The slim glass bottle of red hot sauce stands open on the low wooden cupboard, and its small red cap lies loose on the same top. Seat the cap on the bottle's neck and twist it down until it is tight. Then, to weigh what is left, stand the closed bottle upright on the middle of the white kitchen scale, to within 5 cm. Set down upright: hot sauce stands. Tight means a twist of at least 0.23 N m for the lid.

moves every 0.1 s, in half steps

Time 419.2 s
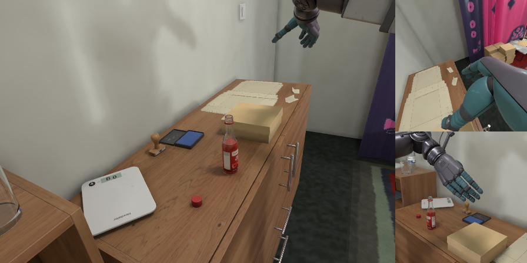C527 R575531465464566566591510539093t515490622i521603619m504605623r487605619l472601598e584504400

R502502502
hold
Ri501500500r500493502l500498501
Ri502500500m501500500r500464501l501481507
Rm502500500r501442485l504457503
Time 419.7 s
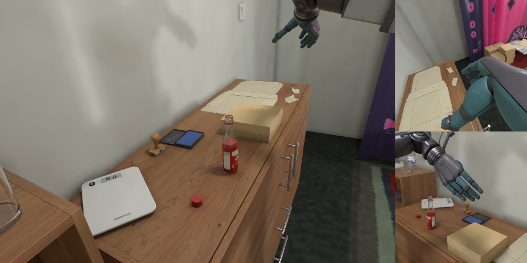C527 R575531465464566566591510539093t515490622i523603619m504605623r487585623l472592603e584504400

Ri502500500m502500500r503438464l509439482
Rr504459461l509450468
Rr503482471l507472470
Rl503492483
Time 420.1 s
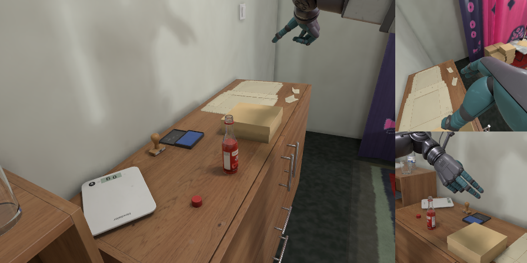C527 R575531465464566566591510539093t515490622i524603619m506605623r491532582l481533575e584504400

hold
R496504498498496500500t500504500i500497501m500496500r500500497l501500497
R487506491498490500500t500507500i500494502m500493500r500500498l501500498
R468508478498478498500t500510500i500491503m500490500
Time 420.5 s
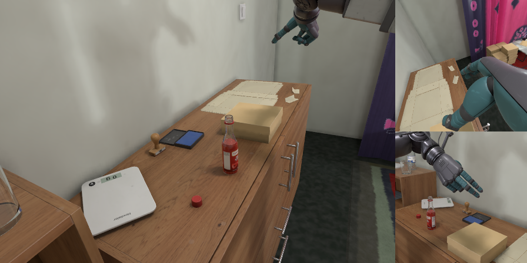C527 R573531463461567563589510544090t515495622i524599620m506600623r491532579l481533571e584504399

R449510462496464496500t500511500i500492502m500489500
R432512447494450496500t500511500i500491502m500489500
R421514435492442497500t500512500i500491501m500489500
R415516432494438494500t500510500i500490501m500488500
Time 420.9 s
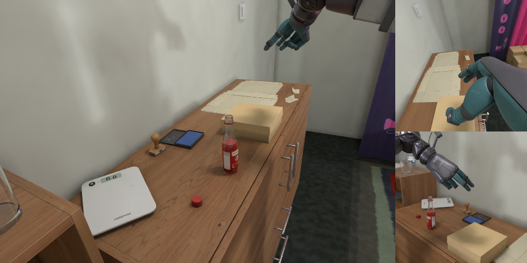C527 R557534451444571543569510572064t515508622i524588623m506587623r491532578l481533571e585504391

R411516430494436494500t500508500i500489500m500490500
R409518430496434494500t500506500i500494500m500495500
R407518426496432494500t500505500i500495500m500497500
R407520428495434492500t500498500m500496499r500500499
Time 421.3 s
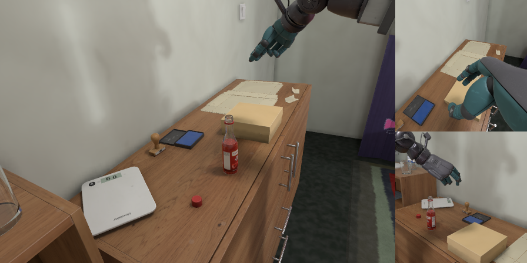C527 R537537434435575512530510595048t515516622i524579623m506579623r491532578l481533571e583505385

R407520430497434492500t501511498i499490500m500490498r500499496l501499497
R409520432499434490500t500498500i500499500m501500500r500500499l501500500
R411520432499434488500t500501500
R411522432501434486500m500505501
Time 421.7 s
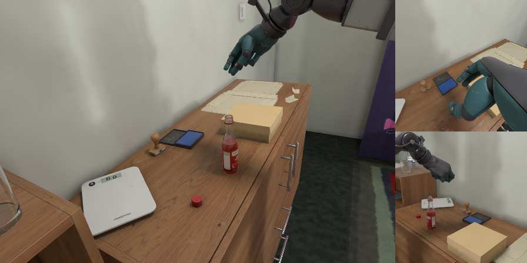C527 R518541419443581484485509598045t515517622i524577623m507577623r491531578l482532570e574506384

R411526432503432486500r500500501
R417532434505434486500
R423536437509436483500
R429540439511438483500
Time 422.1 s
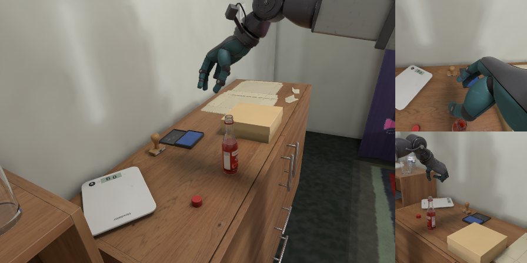C527 R502548404465588467444509582046t515517622i524578623m506578623r491531578l482532570e560508385

R435548438513438483500
R442558440515438485500
R448566442519436487500
R454576443521436488500
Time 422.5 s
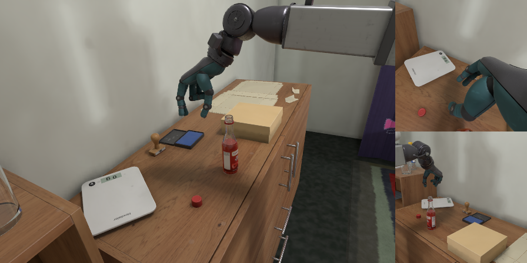C527 R492558393488594467417509555046t515517622i524578623m506578623r491531578l482532570e544514384

R462584445523438490500
R470590446526440494500
R476594448528442498500
R482592451526446500500
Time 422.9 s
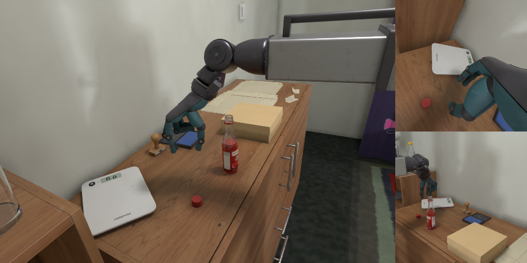C527 R485579380505599487401506511046t515517622i524578623m506578623r491531578l482532570e534527377

R489586457524450500500
R494568468518462503500
R497546480512474503500
R499524492506486502500
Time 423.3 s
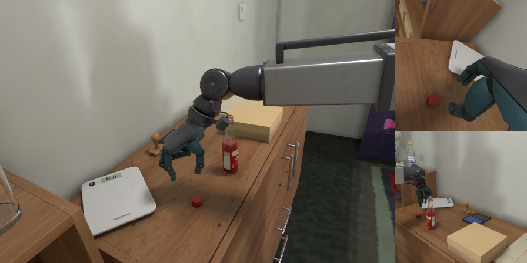C527 R483591375505600500401505488046t515517622i524578623m506578623r491531578l482532570e530538372

R502510498
hold
hold
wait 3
R502502504
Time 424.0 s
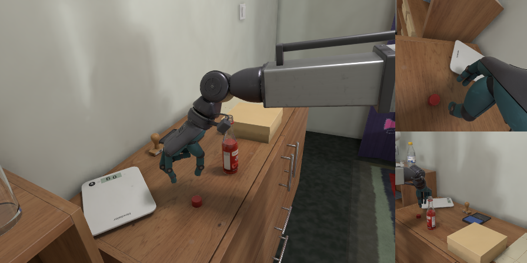C527 R483592374505600501401505486046t515517622i524578623m506578623r491531578l482532570e530539371

hold
hold
R502504504
R506510500
R514518493
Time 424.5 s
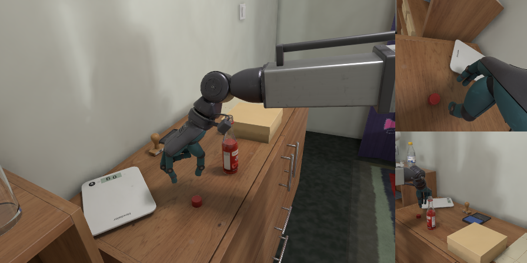C527 R484592374505600501401505486046t515517622i524578623m506578623r491531578l482532570e531540371

R523532484
R529542480
R525546484
R517544491
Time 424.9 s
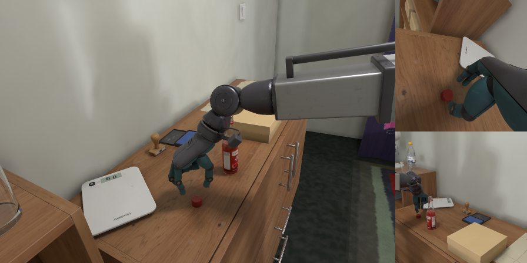C527 R488600371505600501401505486046t515517622i524578623m506578623r491531578l482532570e536546368

R510540497
R504534500
R500526502
R500518502
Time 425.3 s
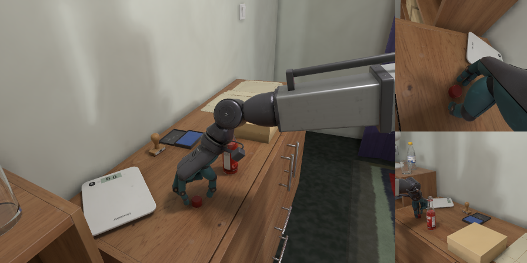C527 R490606370505600501401505486046t515517622i524578623m506578623r491531578l482532570e536552367

hold
hold
hold
Rt500504500i500496500m500497500
Rt500507500i500493500m500493500
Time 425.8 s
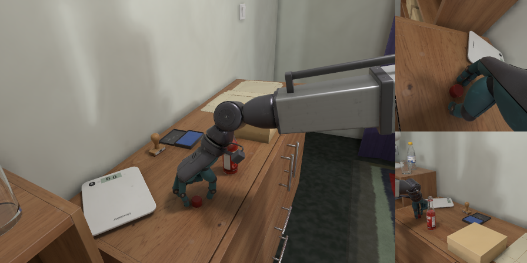C527 R489608370505600501401505486046t515517622i524578623m506578623r491531578l482532570e536552367

Rt500510500i500490500m500490500
Rt500511500i500489500m500489500
Rt500510500i500489500m500489500
Rt500503500i500494500m500495500
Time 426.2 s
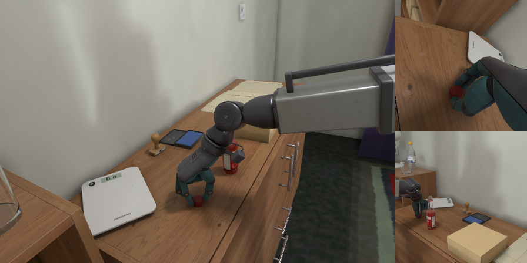C527 R489608370505600501401505486023t515528622i524566623m506566623r491531578l482532570e536552367

Ri499498500m500499500
Rt501515494i498493498m500495497r500499497l501500499
Rt503528489i498487497m500489495r500499496l501499496
Rt504532485i498483495m499485493r500499496l502499496
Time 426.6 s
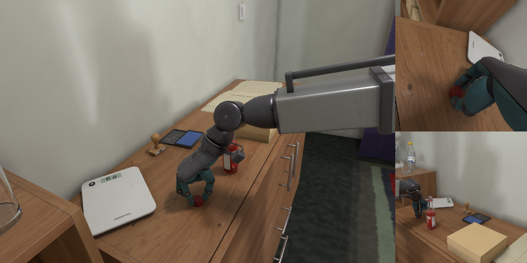C527 R489608370505600501401505486020t515530622i524565623m506564623r492531577l482532569e536552367

Ri497482495m499485493r500499496l502499496
Rt504530486i497480494m499484493r500499496l502500496
Rr500499496l501499496
Rt503529487i497481495r500499496l501499496
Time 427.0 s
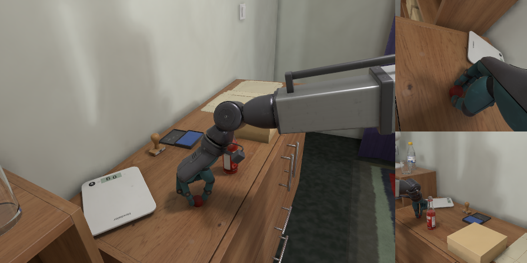C527 R489608370505600501401505486019t515531622i525564623m506564622r492530573l484531563e536552367

Rt503527488i496482495m500486494r500499496l500499496
R502498502t503525489i496484496m500487495r500499496
R502492502t503523491i497486497m500489496r500499496l500500498
R504478504t503521492i498489497m500491497r500499496l501501498
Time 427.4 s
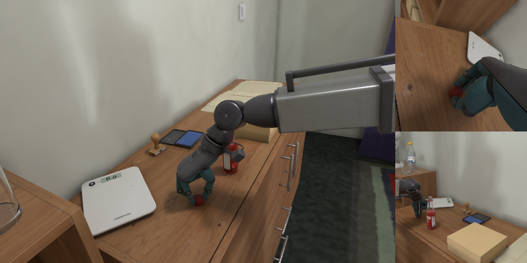C527 R490607370505600501401505486019t515529622i524563623m506563622r492529569l483530559e536552367

R511460507500498500500t503521493m500492497r500500496
R519438515502494500500t503520493i498490498l500501499
R525420520502492500500t503519493r500500497l500500499
R534410526502490498500m500492497r500500497
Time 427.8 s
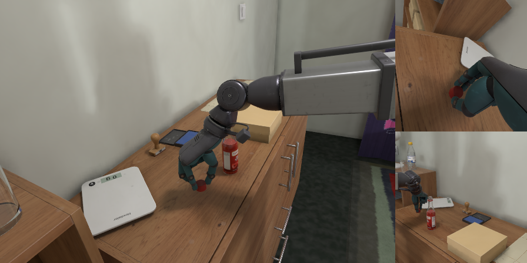C527 R492597372505600502402506484020t515529622i524563623m506563623r492528566l483531557e539541369

R538404527502490498500t504520493
R538404529502488498500t504522492i498489497m499491496r500501498
R540406531502488498500t504523491i498488497
R541410537502486498500
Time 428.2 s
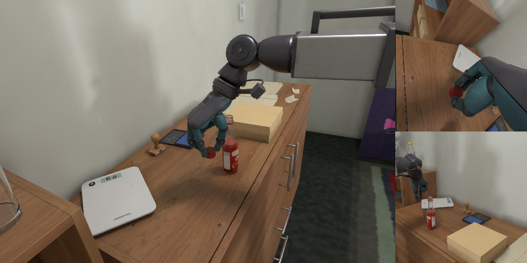C527 R501574378506600504403507475020t516529622i524564623m506563622r492529564l483531556e546524374

R541416543502484498500t503525490i497485496m500490496
R542430553500482500500t503526489i497484496m500489495
R543450567498478500500
R542474577496476500500
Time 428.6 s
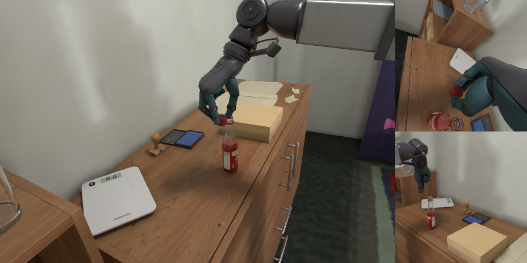C527 R509559388505600506408507463019t516529622i524564623m506563622r492529564l483531556e552511385

R536496578494474500500
R527510564494478500500t502525490i497486496m500490496
R517514545496486500500
R510512525498492500500t502524491m500491497
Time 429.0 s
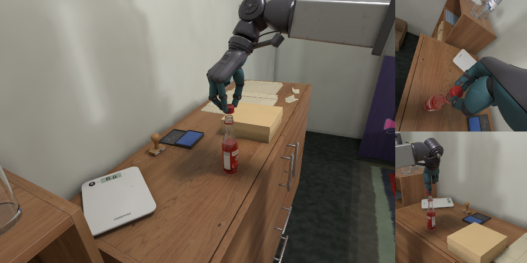C527 R515559401504600503414505449019t516529622i523564623m506563622r492529564l483531556e554512401

R505506512
hold
R502502502
hold
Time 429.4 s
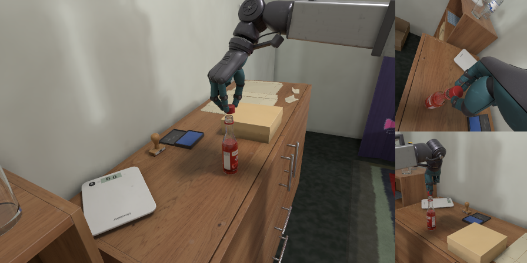C527 R516559402504600503415504447020t516529622i523564623m506563623r492529564l483531556e554512402

hold
R502502500506500504500
R504502496515500509500
R507502489523500514500
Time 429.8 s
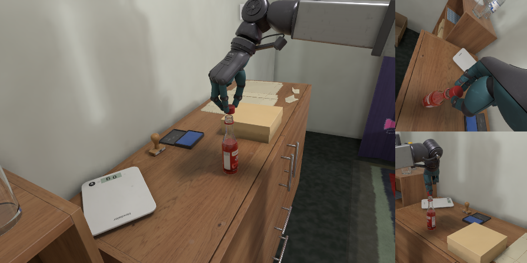C527 R516560402500600509415505448020t516529622i523564623m506563623r492529564l483531556e556512400

R507504485529500516500
R507504483533500518500
R507504485533500518500
R507504489527500516500
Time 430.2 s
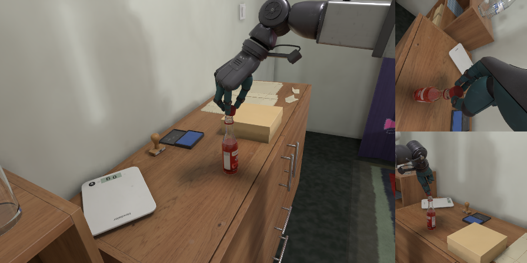C527 R516560399488594532414506449019t516529622i523564623m506563623r492529564l483531556e563513387

R505504492519500513500
R502510498
R500514502
R500514504500500500500
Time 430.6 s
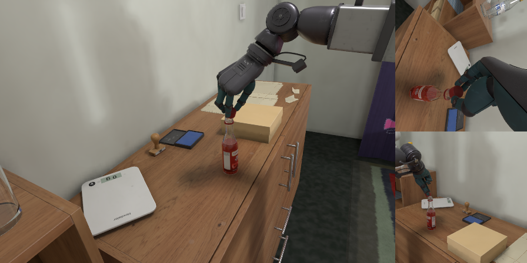C527 R516561398484591538414506449019t516529622i523564623m506563623r492529564l483531556e566516382

R500508504
R499504508
R495502514
R495502514494500496500t501523491i499486497m500490496
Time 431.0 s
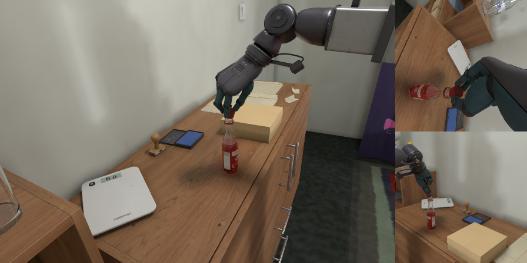C527 R516562400484591537414506449019t516529622i523564623m506563623r492529564l483531556e566516383

R495502514487500493500
R495502514479500489500
R497504512473500486500
R497504512469500482500t503522492i497488497
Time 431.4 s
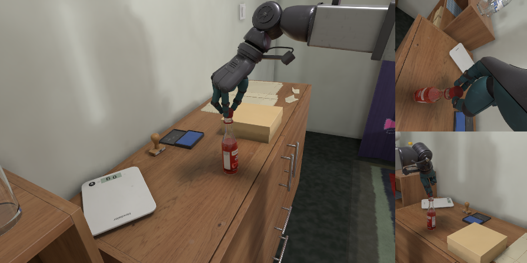C527 R515562401493597522414505449019t514529622i525563623m506563623r492529564l483531556e561515391

R497504512471500482500t503521492i497489497m500491496
R497506510473500484500t504520493
R498508506475500486500i498489497
R502510502483500491500
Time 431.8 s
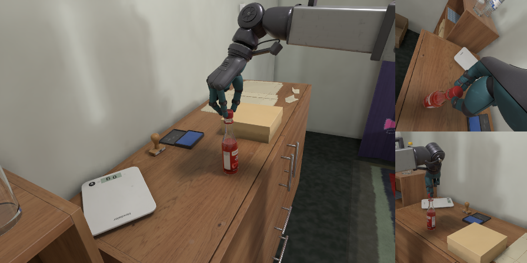C527 R514563402504600504415505448020t515529622i524563623m506563622r492529564l483531556e554515401

R504512498
R506512496
R504512498
R502510500
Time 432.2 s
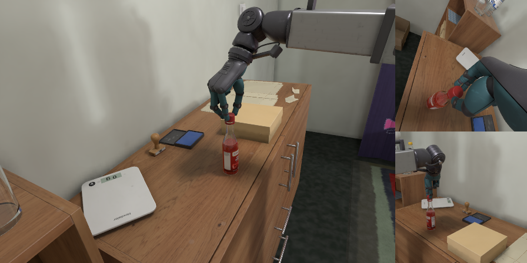C527 R515565401504600502415505448020t515529622i525563623m506563622r492529564l483531556e553517402

hold
R502506502
Rt504522492
hold
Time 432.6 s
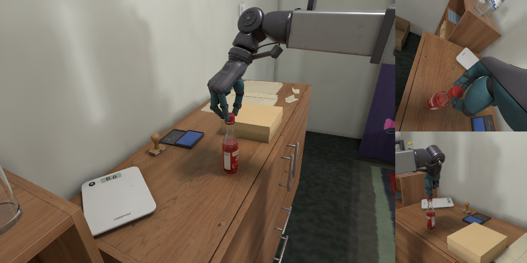C527 R515565401504600502415505448019t515529622i525563623m506563622r492529564l483531556e553517401

hold
hold
hold
hold
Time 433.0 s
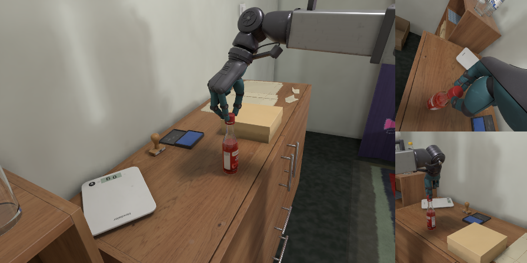C527 R515565401504600502415505448019t515529622i525563623m506562622r492529564l483531556e553517401

hold
hold
hold
R500508504500502500500
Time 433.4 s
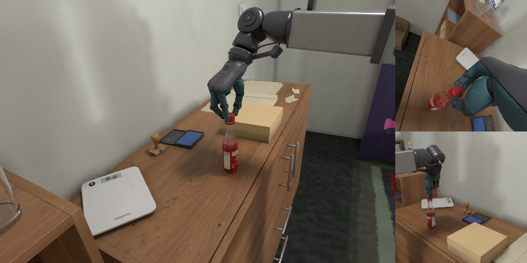C527 R515565401504600502415505448019t515529622i525563623m506562622r492529564l483531556e554517401

R500510504500510500500
R502512504500530500500
R502512502500552500500
R502510502500566500500
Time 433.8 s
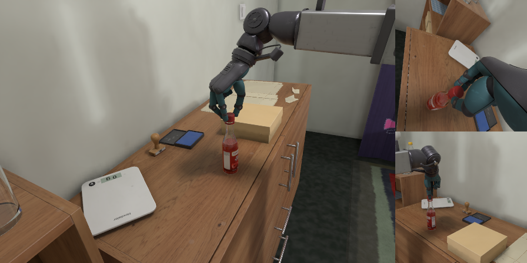C527 R515566401504600501404504471019t515529622i524563623m506562622r492529564l483531556e556517398

R502510502502574500500
R502512504502576500500t505523491i497489497
R502510504502576500500
R502510504500576500500
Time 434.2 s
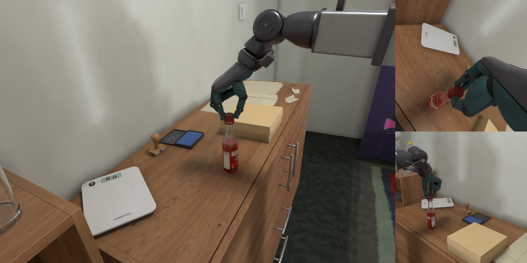C527 R515566401505600499402505518019t516529622i524563623m506563622r492529564l483531556e560518386

R504510502500578500500t504526490i498486497m499491497
R504510502502578500500t504528488i498484496m499489496
R502510502502576500500
R502510502502576500500t504526489i497486496m500490496
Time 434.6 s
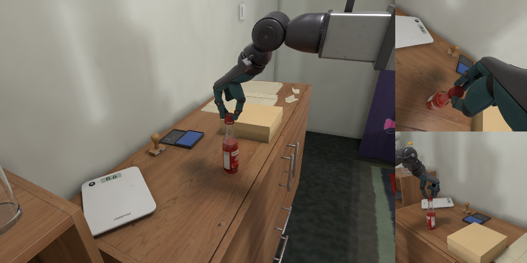C527 R515566402503600497430504572019t515529622i524563623m506562622r492529564l483531556e558518375

R502510502500576498500t504526490
R502510502500574498500t505525491i497487497m500491497
R502510502500576498500t504524491i498488497m500492497
R502510500500576500500
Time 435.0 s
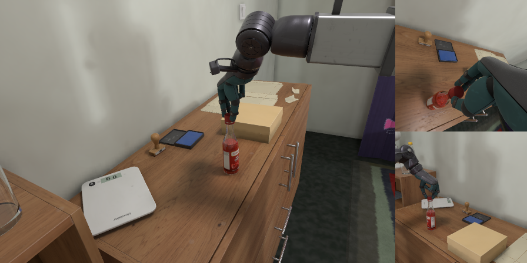C527 R515566402501600495477505597019t515529622i524563623m506562622r492529564l483531556e549518368

R502510500500578500500t504523491i498489497m500493497
R502510500500578498500t504522492
R502510502500578498500m500493498
R502510500500576498500t504523492
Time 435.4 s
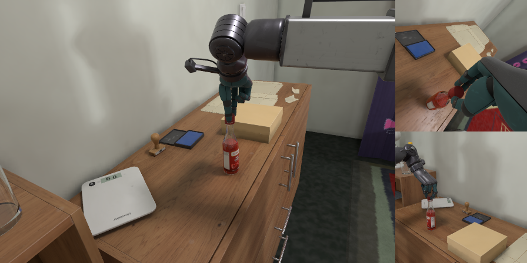C527 R516566401498600496532504595019t515529622i524563623m506563622r492529564l483531556e536518366

R502510500500576498500
R502510500498576498500
R500510502498576500500
R500510502498562500500
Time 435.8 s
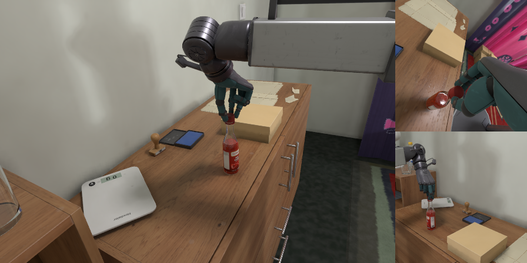C527 R516566401496600498575505565019t515529622i524563623m506563622r492529564l483531556e523518371

R500510502498546498500
R502510502498526498500
hold
R500510502500502500500
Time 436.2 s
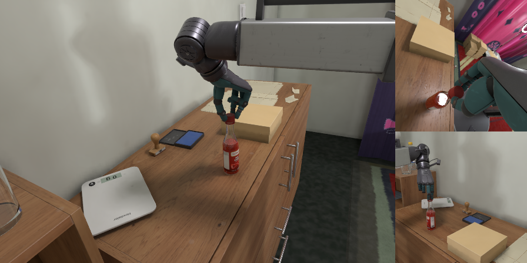C527 R516566401496600498585504553019t515529622i524563623m506563622r492529564l483531556e519518374

hold
hold
R500506502
R500504502t504517494i499492498m500495498
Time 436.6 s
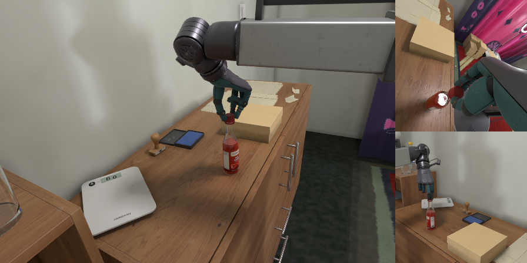C527 R516566401497600498585504553019t515529622i524563623m506563622r492529564l483531556e519518374

Rt501506498i500497499m500498499
R502504502t500499500i500501500m500501500r500500501
Rr500500501
Ri499501500m500501500r500500499
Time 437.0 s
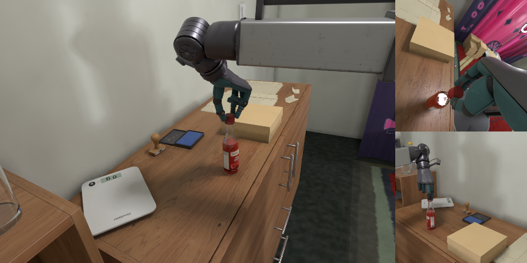C527 R516566401496600498585504553023t515526622i524564623m506564622r492529565l483531556e519517374

Rt500499500m500501500r500500499
Rt500498500i500503500m500503500
Rt500494500i500510500m500508500r500500503l500500502
Rt500492499i500515499m500511500r499501507l499500508
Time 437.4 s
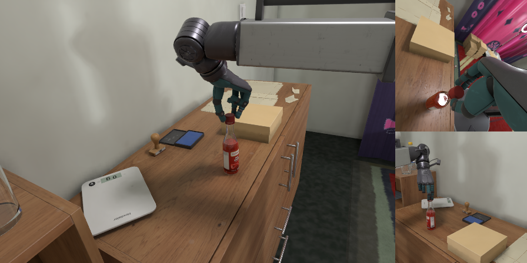C527 R516566401496600498585504553032t515523622i524570624m506569623r493529566l483531557e519518374

Ri500510499r499501505l499500507
Rt500497500i500503499r499500503l499501510
Ri500499500r500501503
R500502502500498500500r500501503
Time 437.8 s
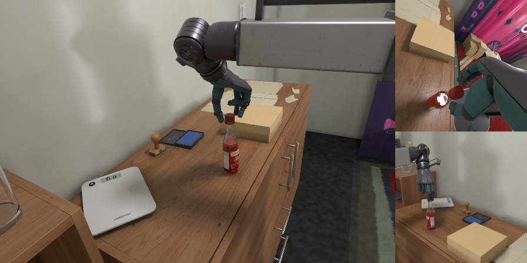C527 R516566401496600498585504553043t515518622i524577623m506576623r492530573l481531567e519518374

R500496502500490500500r500501503l501501503
R502488500500478500500r499501503l501501502
R502482500500462500500r499501503l501501502
R502478502500448500500t500502500i500499500m500499500r500501503l500501502
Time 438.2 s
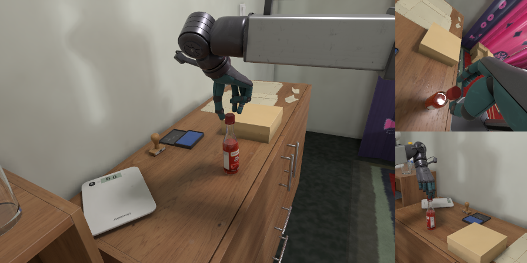C527 R516563401497600497572504569043t515519622i524576623m506576623r491531577l482532569e522516371

R502482502500436500500t500506500i500495500m500496500
R504486502502428500500t500509500i500492500m500492500r500500501
R504494502502424500500t500511500i500490500m500490500
R502498502502424500500t500511500i500489500m500489500
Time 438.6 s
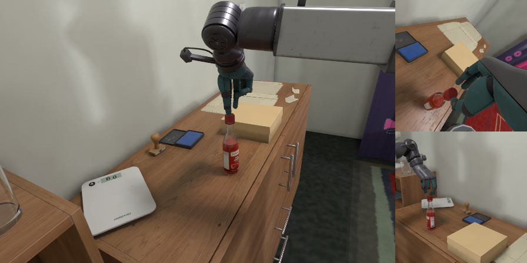C527 R516560401499600497535503594028t515527622i524569623m506569623r491532578l481532570e533513366

R502500504500424500500t501504499i500499500m500498500r500500499l501500500
R502500504500424502500t502516494i499493498m500493497r500499496l501500498
R504502506500424502500t500501500i500498500m500499500r500500499l501500500
R504504504502426502500t500502499i500495499m500498499
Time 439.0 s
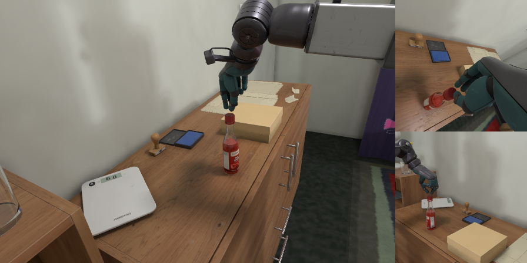C527 R516560401502600498474503596009t516538620i523562622m506562622r491531577l482532569e547513365

R502504506500426502500t501508497i499492499m500495499r500499498l501500499
R500502504500424502500t500497501i501500500m500500501r500500501l500500501
R500502506500422504500t500502500i500501500m500499500r500499500
R502502506500422504500t499493503i501504501m500502502r500500501
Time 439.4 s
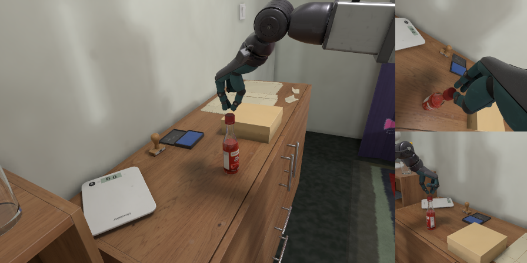C527 R516560402502600500427501568007t516538620i524560622m506560622r491531578l481532570e559513372

R500502506498424502500
R498502506498424502500
R498504506498424502500
R498504506498428502500
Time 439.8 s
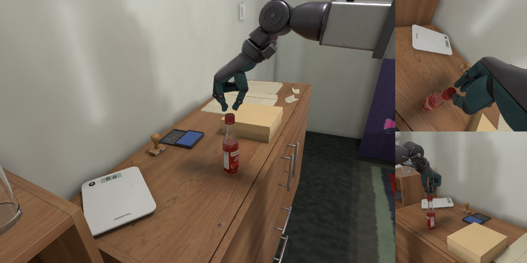C527 R516560402501600501402501520012t515535621i524561623m506561623r491531578l481532570e563514383

R498502506498440502500
R500502504498456502500
R500502502498476500500
R502502504498492500500
